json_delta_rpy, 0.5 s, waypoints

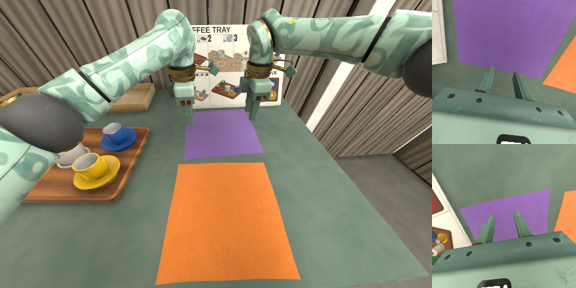R 672 -164 69, 0 0 -100, -100 -2 0, 40. L 669 37 70, 0 -1 -100, -100 -2 0, 40. Base. Head -6 46. Camera 272 -8 343, 69 -7 -72, -10 -100 0

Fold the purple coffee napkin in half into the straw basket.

{"right": {"position": {"x": -0.2, "y": -1.3, "z": -55.1}, "rotation": {"roll": 0.0, "pitch": 0.7, "yaw": 0.0}}, "left": {"position": {"x": 1.1, "y": -1.4, "z": -55.4}, "rotation": {"roll": -0.2, "pitch": -0.5, "yaw": 0.6}}, "base": {"forward": 0.0, "left": -0.2, "turn_left": 0.0}, "head": {"pan": 0.1, "tilt": 0.0}}
